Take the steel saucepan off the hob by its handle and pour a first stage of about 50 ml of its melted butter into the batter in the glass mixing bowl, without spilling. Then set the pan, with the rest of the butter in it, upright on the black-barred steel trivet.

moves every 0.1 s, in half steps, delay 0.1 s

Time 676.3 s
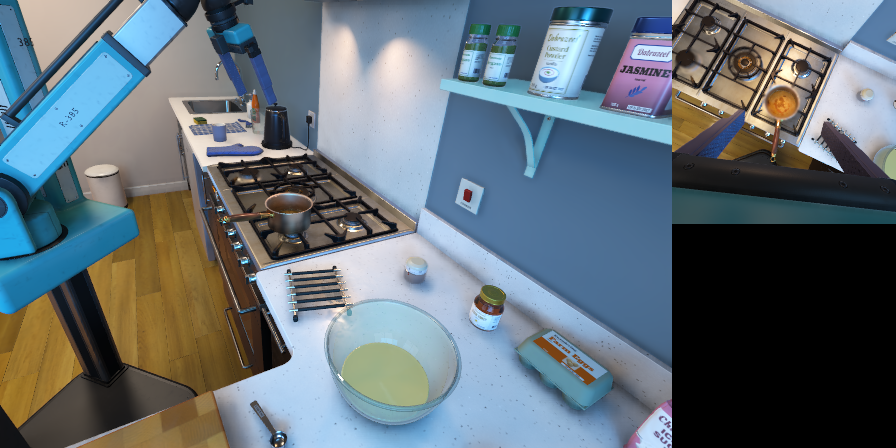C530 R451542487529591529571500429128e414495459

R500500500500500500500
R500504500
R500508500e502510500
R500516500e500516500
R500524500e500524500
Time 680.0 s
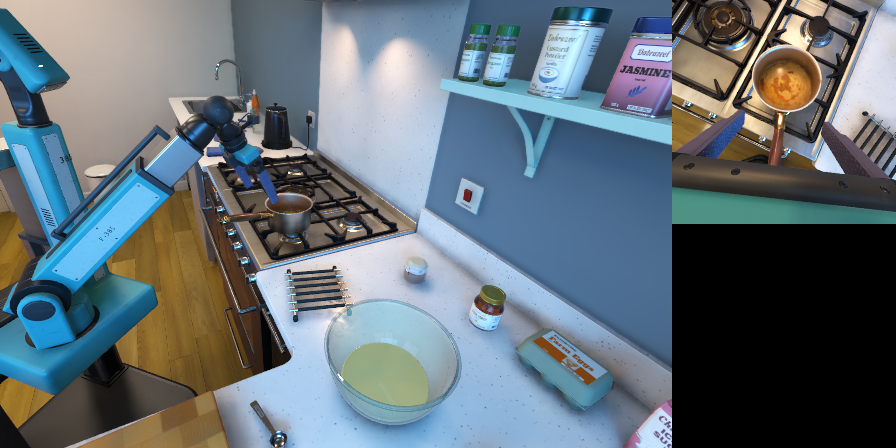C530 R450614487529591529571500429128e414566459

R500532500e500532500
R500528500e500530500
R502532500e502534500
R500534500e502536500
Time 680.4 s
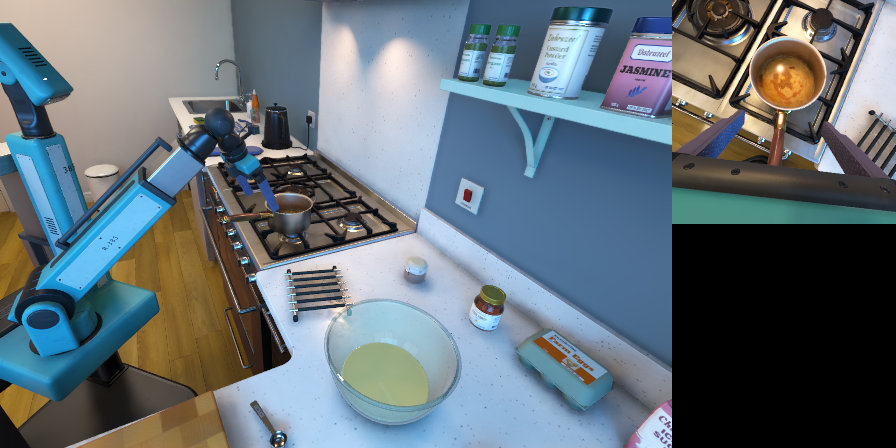C530 R451620487529591529571500429128e414573459

R500528500e502530500
R500520500e500520500
R500512500e500512500
hold
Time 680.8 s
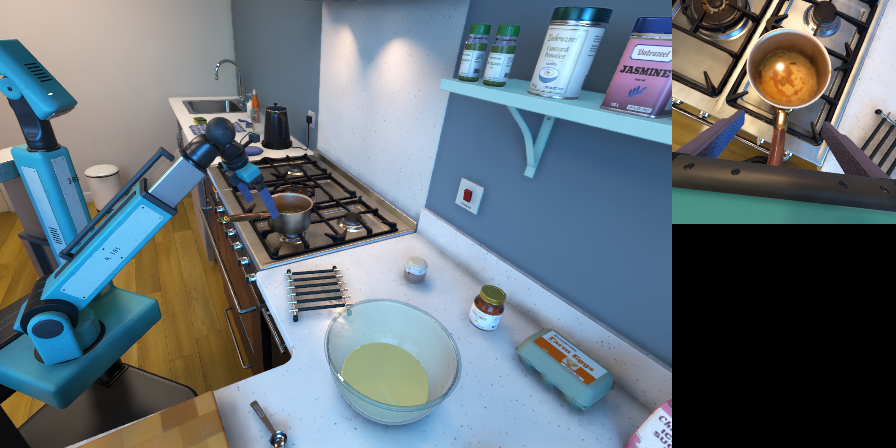C530 R451624487529591529571500429128e414577459

hold
R500504500500500500460
R500508500502500498460
R500516500503500495460
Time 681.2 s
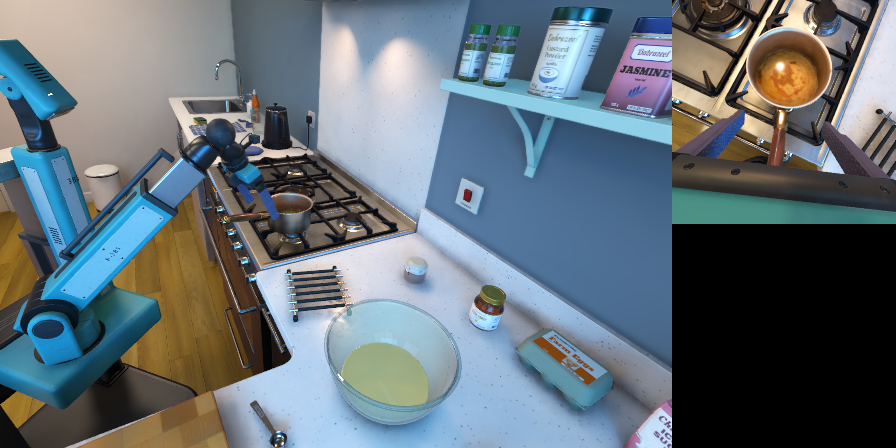C530 R451625488529591529571500429128e414578459

R501530504508500492460
R503544505512502489460
R506554507513502487467
R506556509513502485500
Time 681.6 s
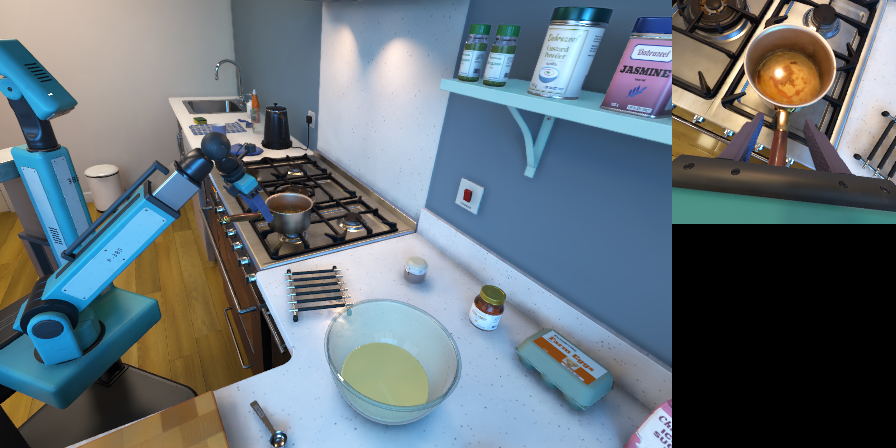C530 R451632488535587534570500429057e410586456

R506548509512500487500
R506538507508500492500
R505526505
R503518503502500498500
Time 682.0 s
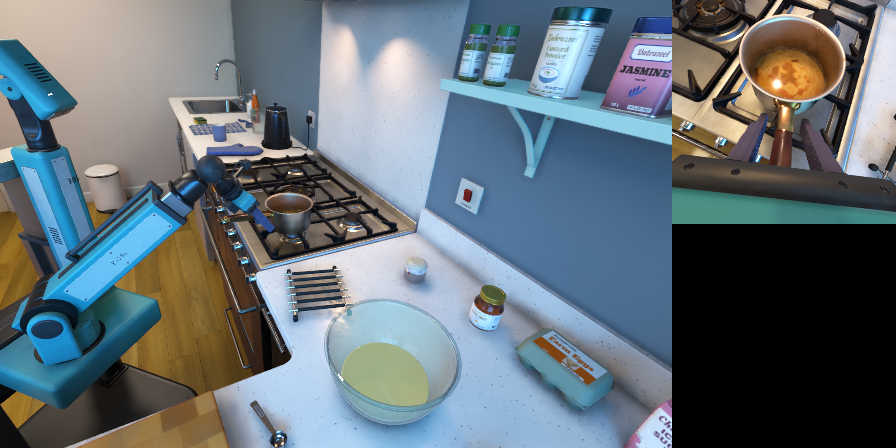C530 R452642490541581541570500429055e405600453

R500508502502500498500
hold
R500500500
hold
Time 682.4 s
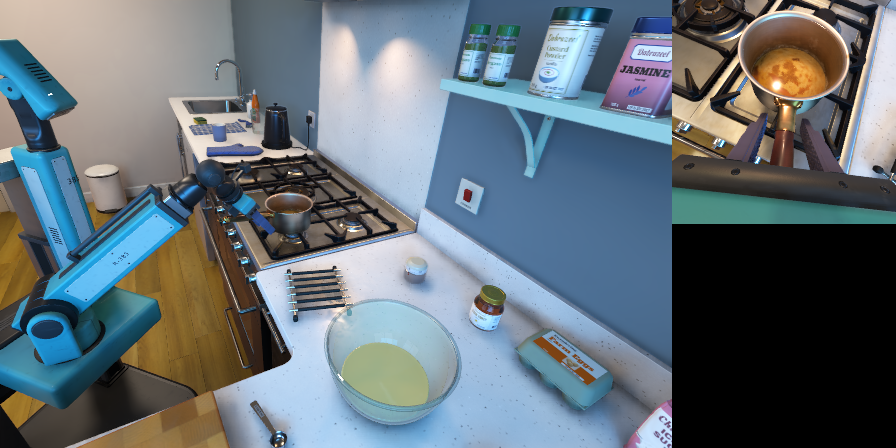C530 R452643490542581541570500429055e405602453

hold
R502500500500500500460
R502500500500500500460
R500500500500500500460
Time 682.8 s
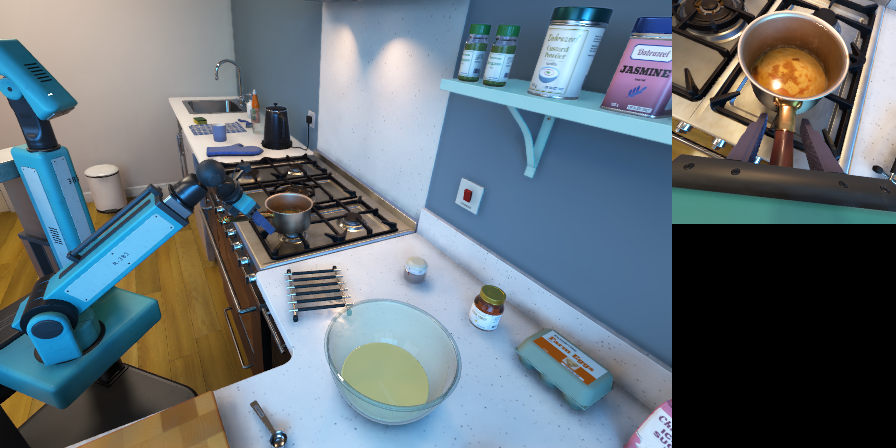C530 R452643490542581541570500429055e405602453

hold
hold
R500500500500500500460
R500500500500500500475
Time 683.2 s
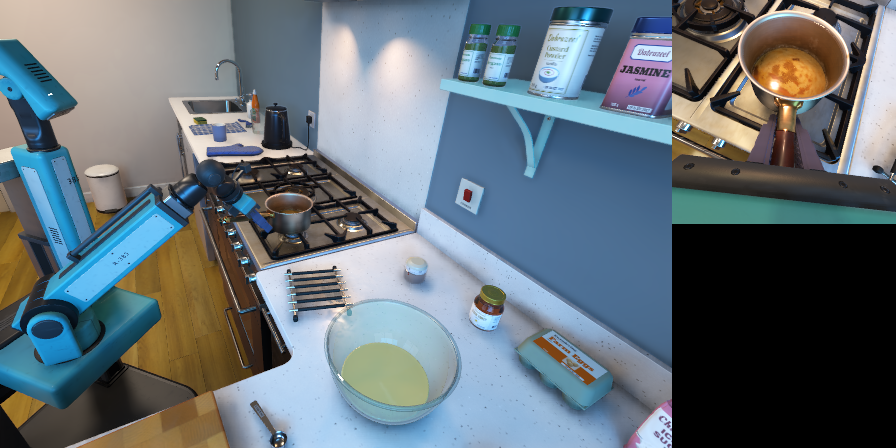C530 R452643490542581541570500429025e405602453

hold
hold
hold
hold
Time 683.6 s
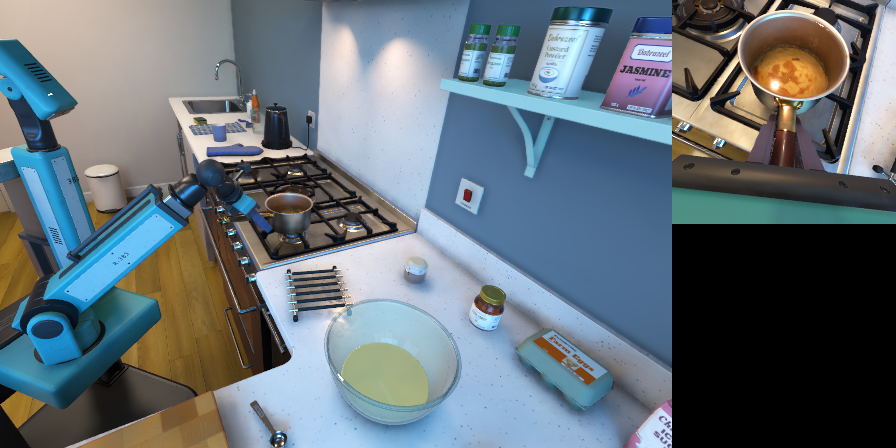C530 R452643490542581541570500429025e405602453

R502500500
hold
hold
R500498500
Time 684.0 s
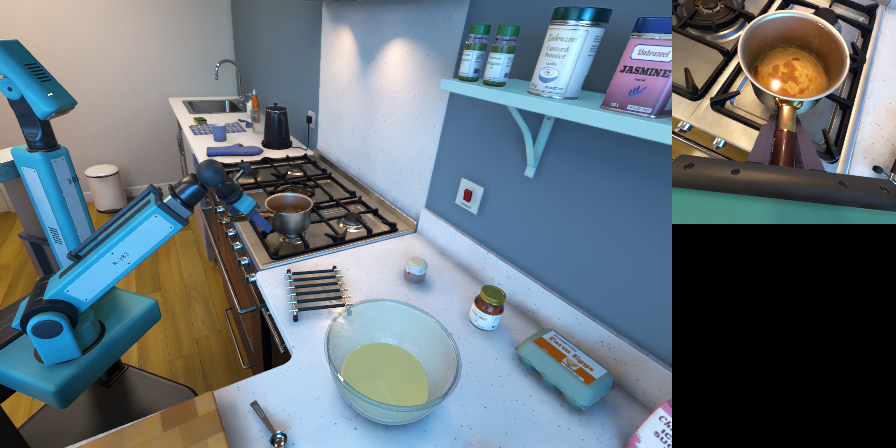C530 R452643490542581541570500429025e405602453

R500494500
R502484500
R502472502
R505464503
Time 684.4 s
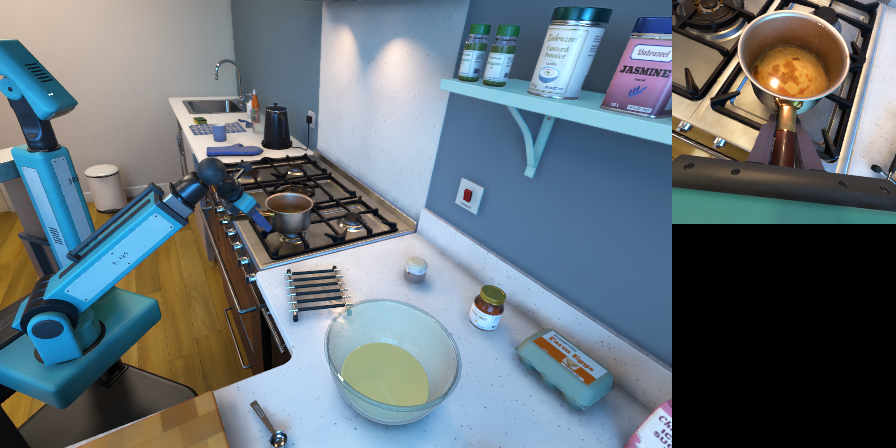C530 R452642490541582540570500429025e406600453

R507460503
R507466503
R505476503
R503488503
